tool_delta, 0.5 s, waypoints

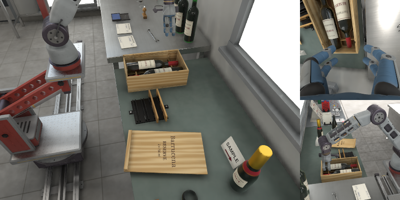R 116 601 1112, 6 96 -28, -5 28 96, 69, tips 19 -42 146, 18 43 147, -18 43 147, -18 -42 147. Base. Camera 835, 0 73 68, 100 -1 0

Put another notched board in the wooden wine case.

R511446537496502580468t500513500i500485499m500485499r500515499 B500500500
